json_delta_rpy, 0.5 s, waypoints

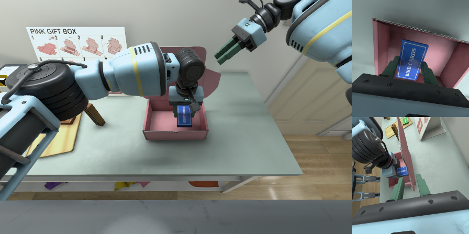R 625 -150 1048, -10 70 -70, 99 2 -12, 32. L 519 -34 875, -1 1 -100, 0 100 1, 57. Base. Head 0 53. Camera 194 -1 1286, 60 0 -80, 0 -100 0

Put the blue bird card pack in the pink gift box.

{"right": {"position": {"x": 0.1, "y": 0.6, "z": 0.0}}, "left": {"position": {"x": 4.3, "y": -0.6, "z": -55.3}, "rotation": {"roll": -0.2, "pitch": -0.1, "yaw": 0.2}, "grip": 0.50}, "base": {"forward": -0.1, "left": -0.1, "turn_left": 0.0}}
